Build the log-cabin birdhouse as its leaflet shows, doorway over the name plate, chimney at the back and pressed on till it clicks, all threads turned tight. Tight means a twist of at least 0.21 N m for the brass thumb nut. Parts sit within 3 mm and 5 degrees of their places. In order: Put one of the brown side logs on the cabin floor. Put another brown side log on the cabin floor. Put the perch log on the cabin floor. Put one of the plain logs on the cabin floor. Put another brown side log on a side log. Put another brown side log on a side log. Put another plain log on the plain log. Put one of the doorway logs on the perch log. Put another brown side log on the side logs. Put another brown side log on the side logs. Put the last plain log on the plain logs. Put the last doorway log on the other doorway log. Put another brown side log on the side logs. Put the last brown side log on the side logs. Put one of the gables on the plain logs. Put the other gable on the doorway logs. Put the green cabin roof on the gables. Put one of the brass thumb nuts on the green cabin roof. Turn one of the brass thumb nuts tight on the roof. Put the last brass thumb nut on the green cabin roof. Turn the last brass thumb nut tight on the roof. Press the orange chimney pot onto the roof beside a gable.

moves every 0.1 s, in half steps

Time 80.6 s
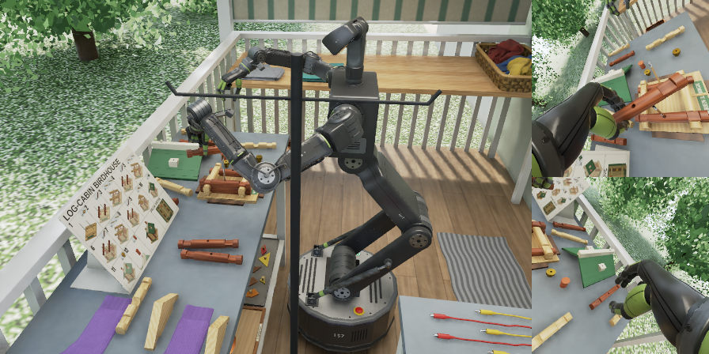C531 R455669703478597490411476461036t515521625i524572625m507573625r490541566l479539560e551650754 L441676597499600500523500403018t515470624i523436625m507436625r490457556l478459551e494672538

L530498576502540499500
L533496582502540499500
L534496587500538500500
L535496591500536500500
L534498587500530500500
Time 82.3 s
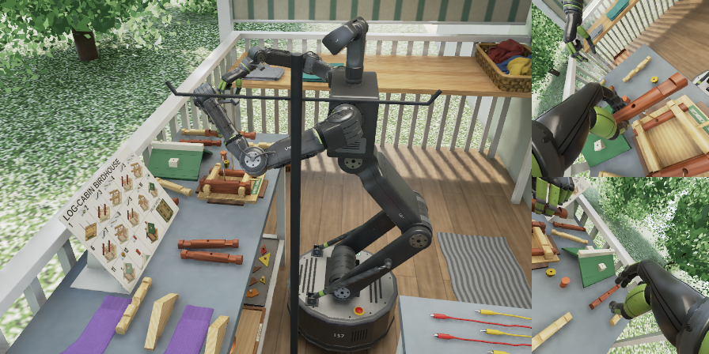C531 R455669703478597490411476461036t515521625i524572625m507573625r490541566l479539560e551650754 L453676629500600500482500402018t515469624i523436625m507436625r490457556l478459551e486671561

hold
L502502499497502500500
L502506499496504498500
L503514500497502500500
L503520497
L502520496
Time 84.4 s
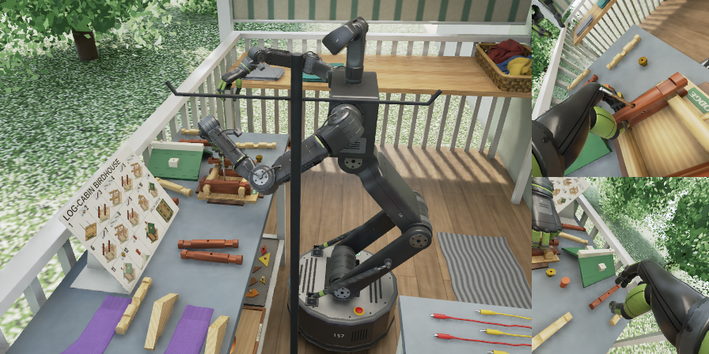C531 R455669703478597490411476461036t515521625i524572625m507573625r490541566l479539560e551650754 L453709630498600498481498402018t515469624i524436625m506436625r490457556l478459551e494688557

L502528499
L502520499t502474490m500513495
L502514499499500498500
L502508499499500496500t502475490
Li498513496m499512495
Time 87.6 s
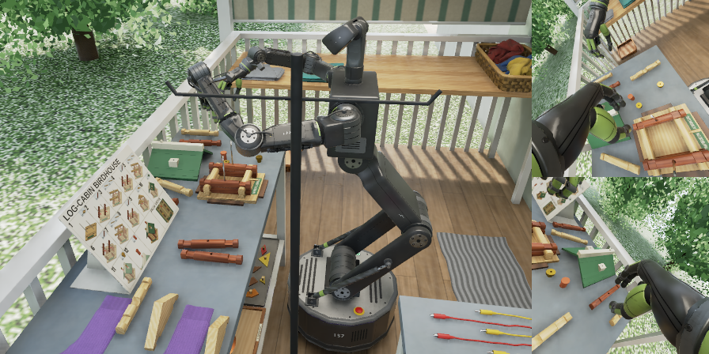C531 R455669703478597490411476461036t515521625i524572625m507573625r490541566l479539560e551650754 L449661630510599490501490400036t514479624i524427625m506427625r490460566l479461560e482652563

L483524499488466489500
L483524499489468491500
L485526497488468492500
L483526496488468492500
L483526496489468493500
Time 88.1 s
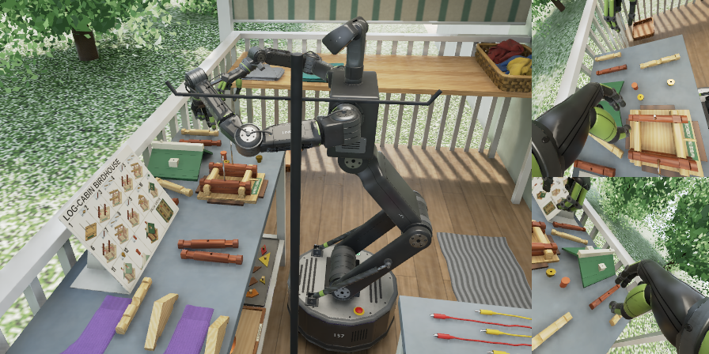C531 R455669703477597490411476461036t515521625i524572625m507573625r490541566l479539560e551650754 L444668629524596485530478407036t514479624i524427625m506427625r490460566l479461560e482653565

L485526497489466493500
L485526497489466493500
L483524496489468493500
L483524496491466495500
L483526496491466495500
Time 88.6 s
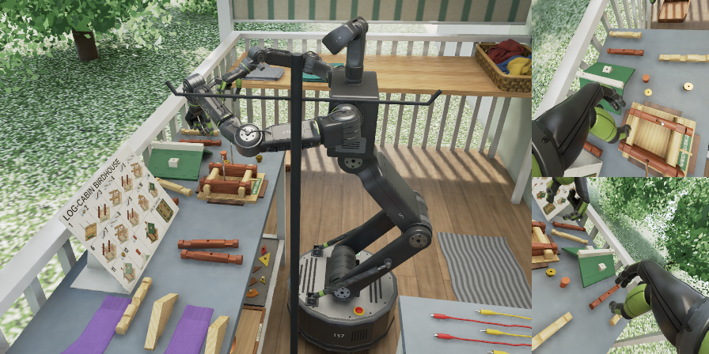C531 R455669703477597490411476461036t515521625i524572625m507573625r490541566l479539560e551650754 L440676629535592485556466424036t514479624i524427625m506427625r490460566l479461560e482654567

L485526494491470495500
L492514494494482500500
L499502496498494501500
hold
L503496497500500500500
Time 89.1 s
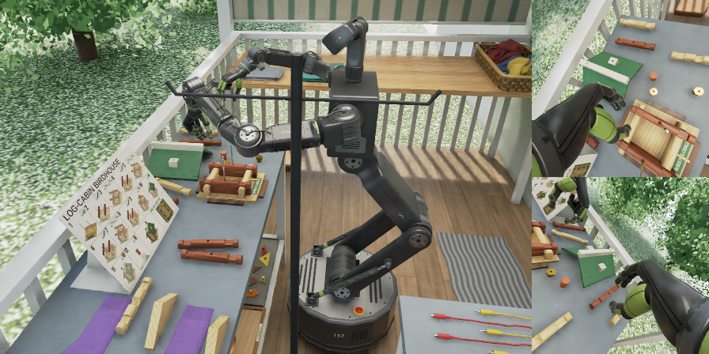C531 R455669703477597490411476461036t515521625i524572625m507573625r490541566l479539560e551650754 L438678629538591486563463432036t514479624i524427625m506427625r490460566l479461560e482654567

L500500497500498500500
L493510495496486498500
L486522493492472496500
L484526493490466498500
L484526493490466501500
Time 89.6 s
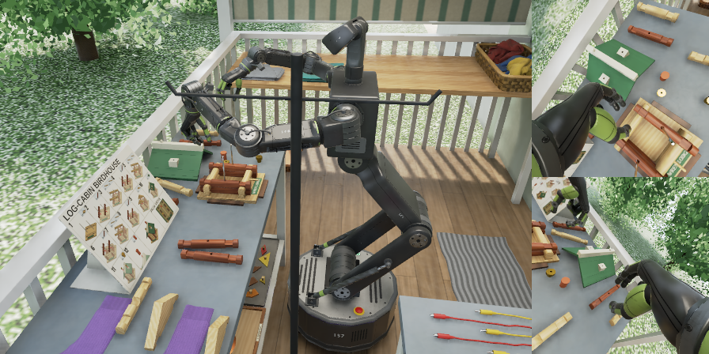C531 R455669703478597490411476461036t515521625i524572625m507573625r490541566l479539560e551650754 L435683628543590488575458449036t514479624i524427625m506427625r490460566l479461560e482655569

L484524490490466501500
L484524490490466501500
L483524489490466501500
L483526489491466502500
L483526489493466504500
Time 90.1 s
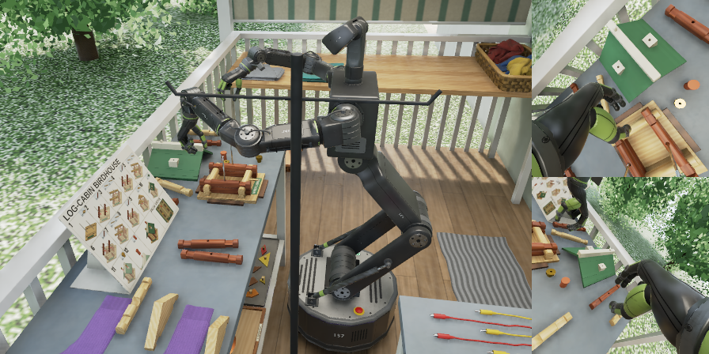C531 R455669703477597490411476461036t515521625i524572625m507573625r490541566l479539560e551650754 L429691626545589495587455480036t514479624i524427625m506427625r490460566l479461560e482656571

L484524487491466505500e500500506
L483524486491466505500
L481522484491464505500
L483522483490466506500
L483522483491466508500
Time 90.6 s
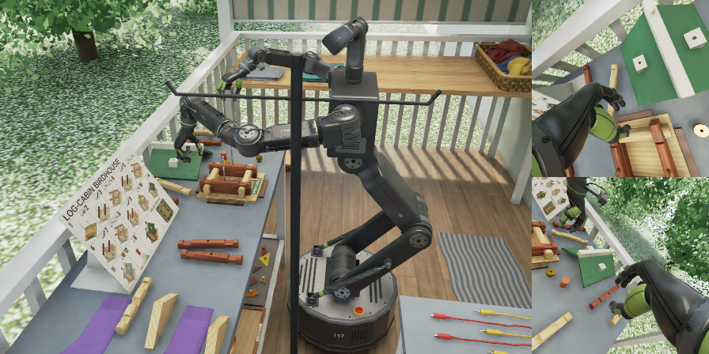C531 R455669703477597490411475461036t515521625i524572625m507573625r490541566l479539560e551651754 L424698622541591501590459514036t514479624i524427625m506427625r490460566l479461560e482657573

L483522483492466509500
L483520483491466511500
L483520480491468511500
L483518480492468512500
L482518479492468512500
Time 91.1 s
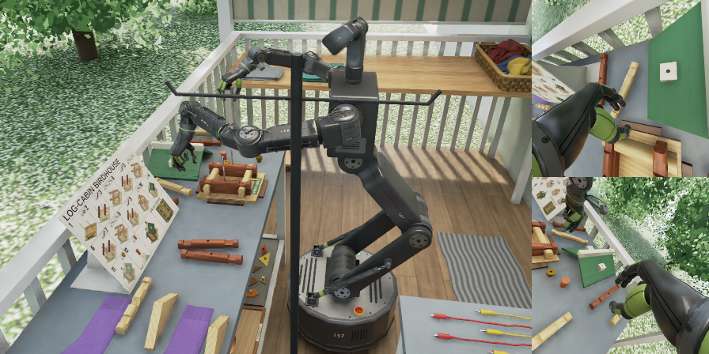C531 R455669703477597490411476461036t515521625i524572625m507573625r490541566l479539560e551651754 L418704618531595505584470545036t514479624i524427625m506427625r490460566l479461560e482659575

L484516477492468515500
L484516477492468515500
L484514477492470515500
L485512479491470518500
L485510476491470518500
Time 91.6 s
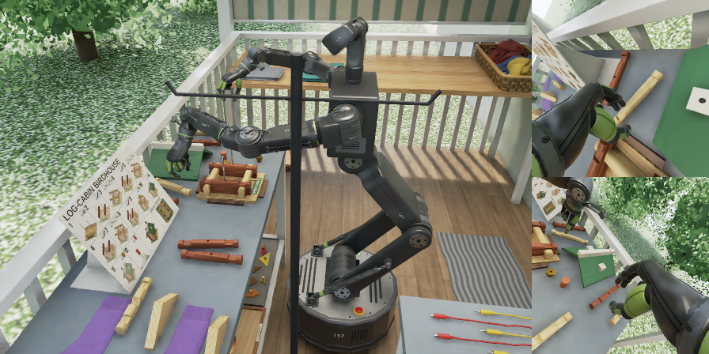C531 R455669703478597490411476461036t515521625i524572625m507573625r490541566l479539560e551651754 L412709612513599504568488572036t514479624i524427625m506427625r490460566l479461560e483661579

L485510476493472519500
L486508478493474519500
L489504481494478515500
L493502485495484512500
L498502488498492507500
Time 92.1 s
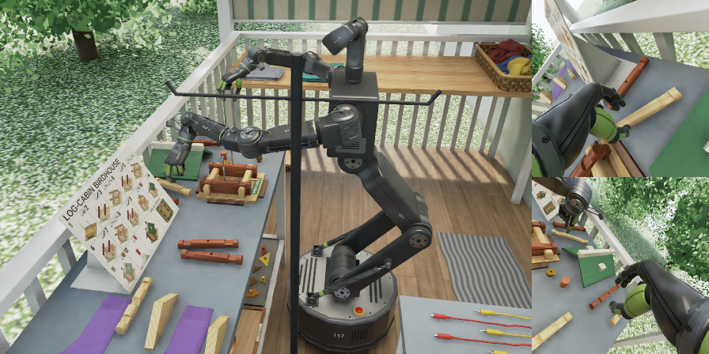C531 R455669703478597490411476461036t515521625i524572625m507573625r490541566l479539560e551651754 L408711607500600500555500584036t514479624i524427625m506427625r490460566l479461560e483663580

hold
L502498496500500500500
hold
hold
L504514499
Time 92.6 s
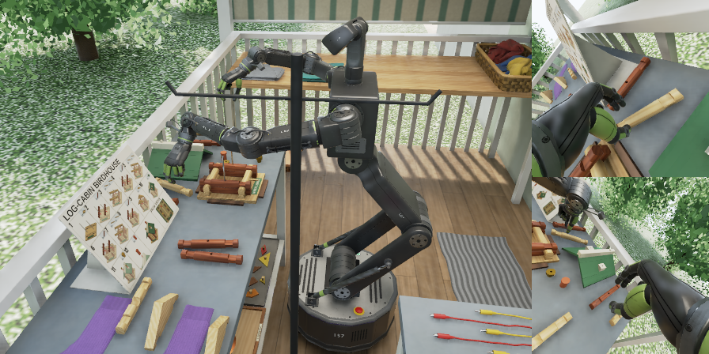C531 R455669703477597490411476461036t515521625i524572625m507573625r490541566l479539560e551651754 L408711607500600500555500584036t514479624i524427625m506427625r490460566l479461560e483663580

L507532499e503510503
L507544496
L503542495
L503536497
L502524499
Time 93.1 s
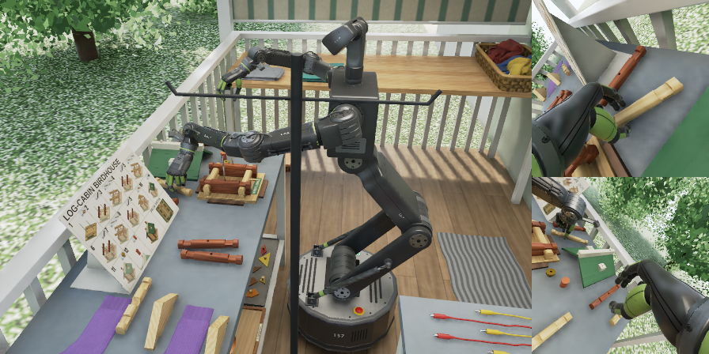C531 R455669703478597490411476461036t515521625i524572625m507573625r490541566l479539560e551651754 L409722607500600500555500584036t514479624i524427625m506427625r490460566l479461560e484667581

L502510499
hold
L503498497
hold
Lt501495500i500506500m500505500
Lt501489500i500511500m500511500
hold
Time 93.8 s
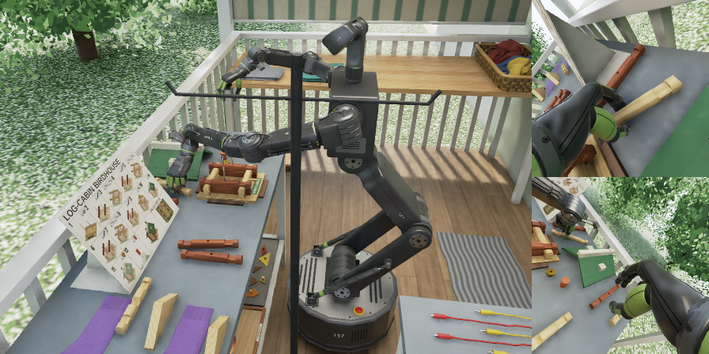C531 R455669703478597490411476461036t515521625i524572625m507573625r490541566l479539560e551650754 L408723607500600500555500584027t515475624i524433625m506432625r490460566l479461560e485668582

Lt501491499i499505499m500504499r500500499l500499499
Lt502477492i498510496m499509495r500500497l501500498
Lt504463482i497518492m499516491l501500497
Lt505462481i497520492m499518491r500500497l501500497
Lt505462481i497522492m499520491r500500497
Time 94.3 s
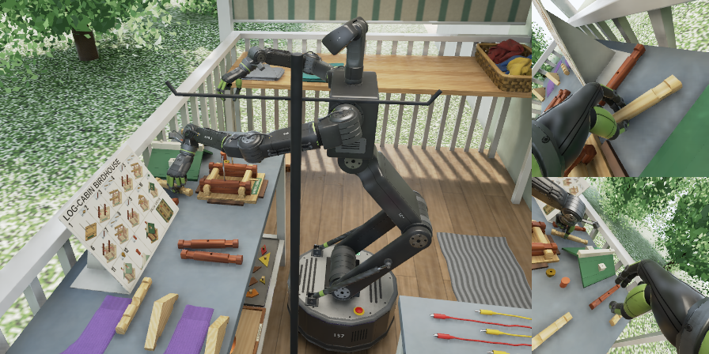C531 R455669703478597490411476461036t515521625i524572625m507573625r490541566l479539560e551651754 L408723607500600500555500584017t515469623i524436625m506436624r490460563l479461557e485668582

L503496497r500500497l501500497
L503484497r500500497
L503470497t504466484i496519493m502517492r500500497l500500498
L503452497500504500500t503469487i496517494m502515494r500499497l500500498
L503440497500510500500t502473489i497515495m501513495l500499498
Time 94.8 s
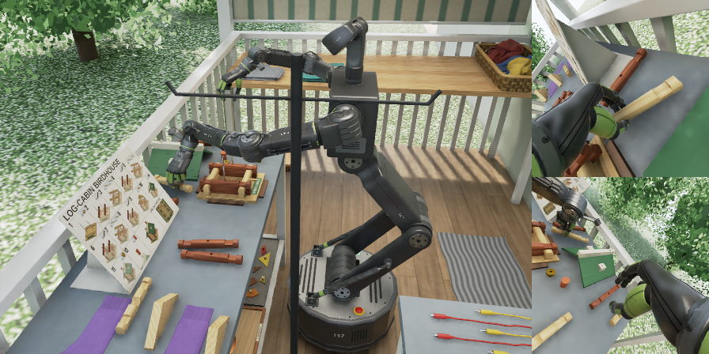C531 R455669703478597490411476461036t515521625i524572625m507573625r490541566l479539560e551651754 L409718607500600500556500583018t515469624i524436625m506436625r490460558l479461553e484666580

L507440496500520500500t502475490i498514495m499512495
L514448498502530499500t502478492i498513496m500512495r499499499l500499499
L522456498500534500500t501479493m500511496l500499499e499490440
L527466498501536502500i498512496r500499499e501492439
L530476498502538499500r500498499l500499499e505496441
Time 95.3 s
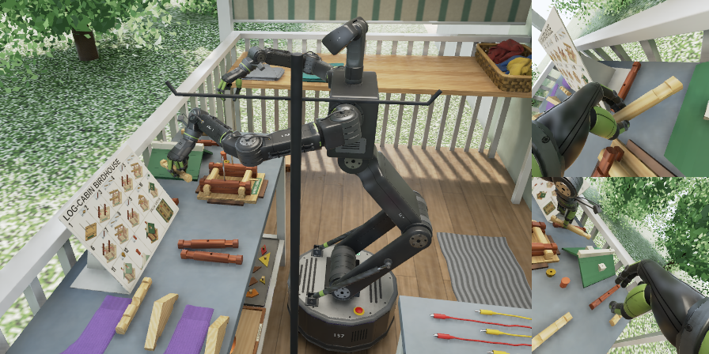C531 R455669703478597490411476461036t515521625i524572625m507573625r490541566l479539560e551650754 L413705607499600500576500565018t515470624i523436625m506436625r490459557l479459552e483663565

L531482500502538499500t502478492m500510496
L533486499500536500500t502476491i499512496m500511495
L534488500500536500500t502475491i499513496
L534490500500536500500t502473489i498514495m499513494
L533492499502536499500
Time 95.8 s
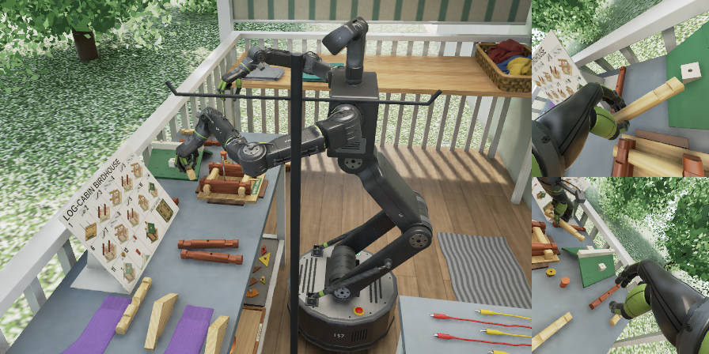C531 R455669703478597490411476461036t515521625i524572625m507573625r490541566l479539560e551651754 L421701608499600500594501534018t515470624i524437625m507436625r490457556l478459551e486663551

L536496499502536499500
L536498499500536500500t503473489
L538500499500536500500
L540500501502536499500e518498459
L543500501502534499500e518496462
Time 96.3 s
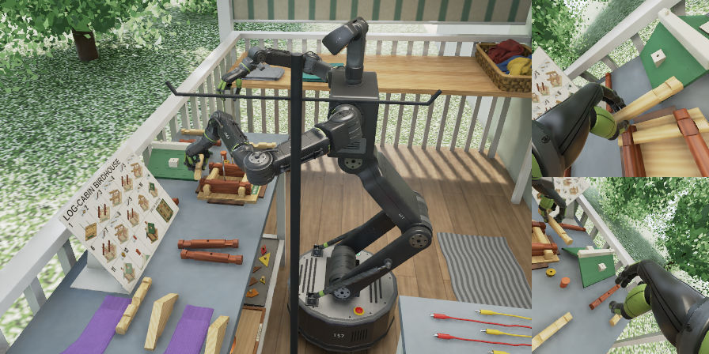C531 R455669703478597490411476461036t515521625i524572625m507573625r490541566l479539560e551651754 L431702608500600500600500500018t515469624i523436625m506436625r490457556l478459551e491664539

L541500499500530500500
L538502499500522500500t502474490m500512495
L534500500500514500500
L521500500502508499500
hold
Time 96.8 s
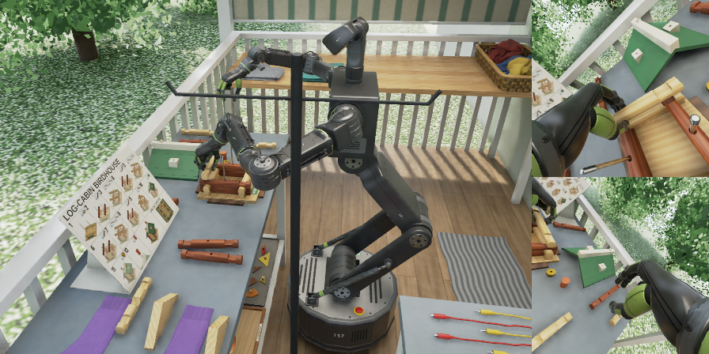C531 R455669703478597490411476461036t515521625i524572625m507573625r490541566l479539560e551650754 L440702608500600500598500481018t515470624i523437625m507436625r490457556l478459551e494664532

L502498499t502475491i499513496
hold
Lt502476491i498512496
L500498500496498501500m499511495
L500500500493496504500t502477491i498511496
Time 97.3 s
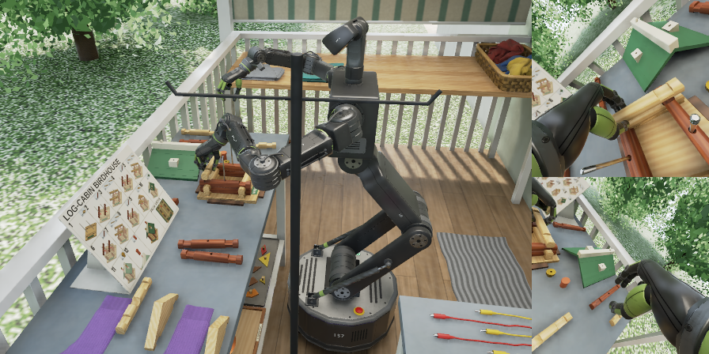C531 R455669703478597490411476461036t515521625i524572625m507573625r490541566l479539560e551650754 L440702608500600499598500482018t515470624i524437625m507436625r490457556l478459551e494664533

L500500500494498502500
L502502499
L502512499t503474490i498513496m499512495
L502524499t503472489i497514495m499513494
L502524499
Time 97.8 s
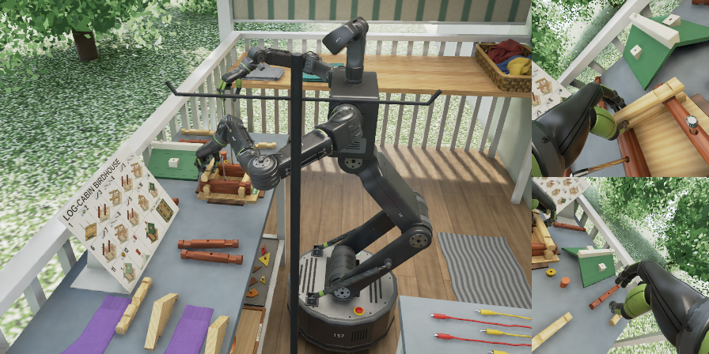C531 R455669703477597490411476461036t515521625i524572625m507573625r490541566l479539560e551650754 L440706608499600496599500483018t515470624i524437625m506436625r490457556l478459551e494666534

L502518499
L502514496506500500500
L502512496510500499500t504471488
L502506496507500499500
hold
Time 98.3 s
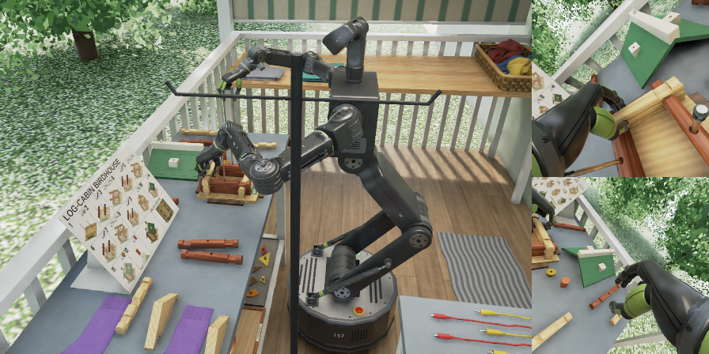C531 R455669703477597490411476461036t515521625i524572625m507573625r490541566l479539560e551650754 L440709608499600501599501483018t515469624i523437625m506436625r490457556l478459551e496668532

hold
Lt503477492i499511496m500511496
Lt501492498i500504499m500504499
Lt500501500i500499500m500499500
Lt500503500i499497500m500497500
Lt500504500i499495500m500495500
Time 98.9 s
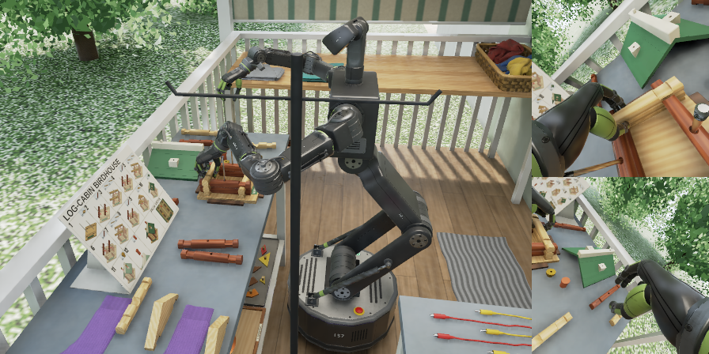C531 R455669703478597490411476461036t515521625i524572625m507573625r490541566l479539560e551650754 L440710608500600501599501483023t515472624i523434625m506434625r490457556l478459551e496668532

Lt500508500i500492500m500492500r500500503l500500503
Li500494500m500494500r500501504l500501503
Lt500504500m500497500r500502507l501502506
L502494499r500501504l500501503
R507506496500496500500 L502482499r500499503l500500503
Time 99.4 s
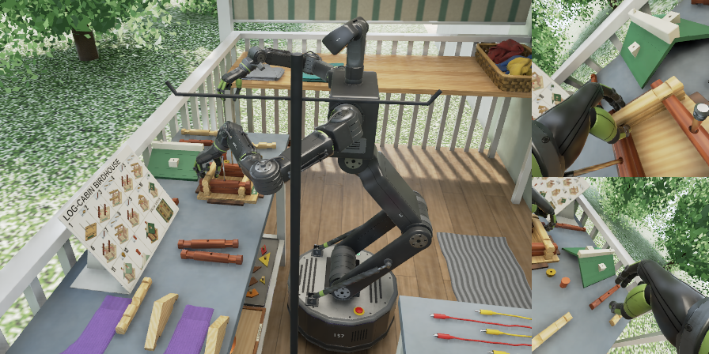C531 R455669703477597490412476460036t515521625i524572625m507573625r490541566l479539560e551650754 L440709608500600501599500483036t515479624i523427625m506427625r490459562l478460556e496668532

R510516494502490499500 L502468499i501500500r500500502l500500502
R515526493502484496500 L502446499502504499500
R519534492502478496500 L502426496500510497500e493462495
R521536490502472496500 L500410484499520498500r500500502l501500501e498452486
R522538489503468495500 L501404470497530497500r500500502
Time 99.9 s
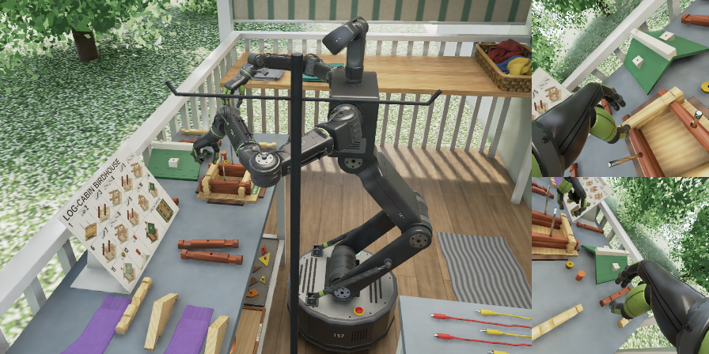C531 R459678701483598488421480443036t515521625i524572625m507573625r490541566l479539560e552653754 L440691606501600501596499472036t515479624i524427625m506427625r490459565l479460559e495660530

R521538488505466493500 L503420448499536496500r500501501
R519538489505466493500 L504446426499536496500l500501501
R519534489506466495500 L504474418499536496500
R519532489506464495500 L505494415499538496500
R518534490506464495500e482508491 L504506418497538497500
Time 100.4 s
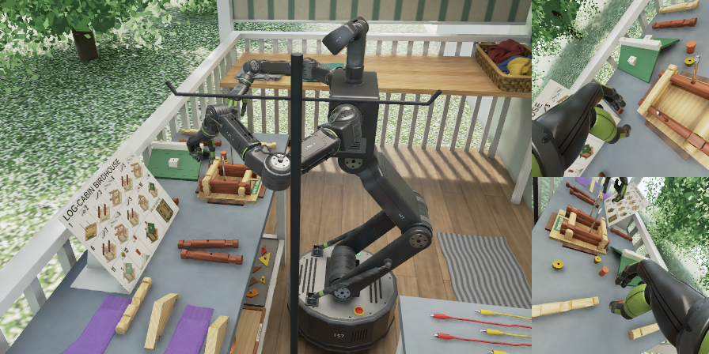C531 R465689698493599490444487418036t515521625i524572625m507573625r490541566l479539560e549657753 L441682586505600498580495440036t515479624i524427625m506427625r490460566l479461560e504655518

R516534491507466496500 L504512424497538497500
R519534492507466496500 L506514427497538497500
R521536490507464496500 L506514427496538498500
R521536490507464496500 L505514425496538498500
R522540489507466496500 L504512426496538498500
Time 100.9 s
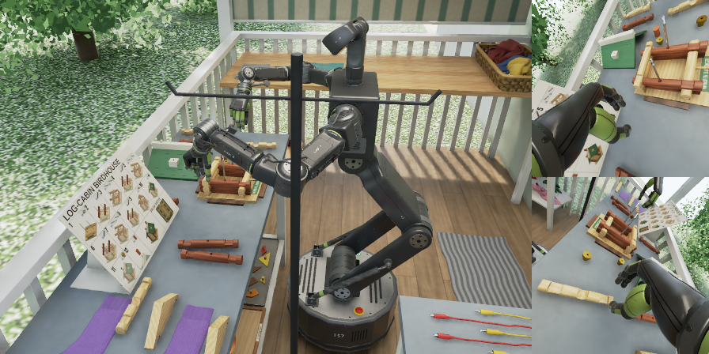C531 R470699696499600496474495404036t515521625i524572625m507573625r490541566l479539560e544661750 L442686565505600493554492416036t515479624i524427625m506427625r490460566l479461560e512656510

R524542488507468499500 L505512425496538498500
R524542488507472499500 L507514424496538498500
R524538491504480499500 L507516421495538497500
R520530493503486500500 L507516418494538500500e497492500
R513518497 L506516414494538500500
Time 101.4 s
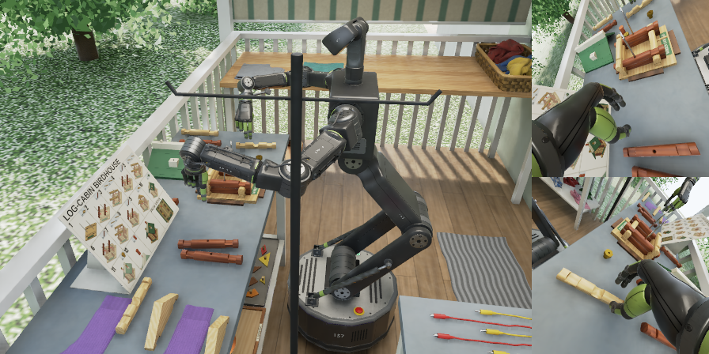C531 R475710693500600500494500400036t515521625i524572625m507573625r490541566l479539560e542665748 L443691543503599488521488403036t515479624i524427625m506427625r490460566l479461560e514655509

L507514405494538500500
L507516408496534501500
L508516413496526501500
L506512430497516500500
L504508449497508500500
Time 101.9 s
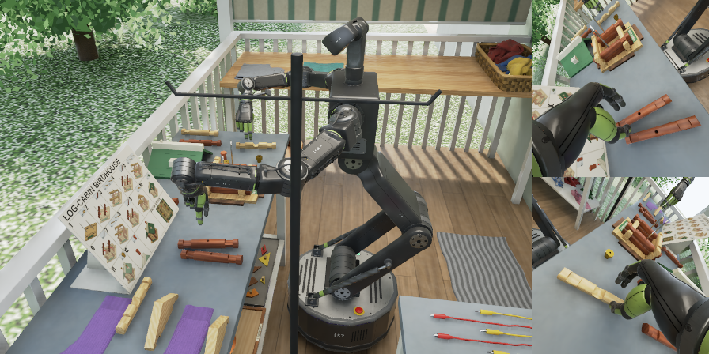C531 R475710693500600500494500400036t515521625i524572625m507573625r490541566l479539560e543665748 L444695520500599486497486401036t515479624i524427625m506427625r490460566l479461560e512655510

L502502475497504500500
L503498495
hold
hold
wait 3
R503498503 L501498504
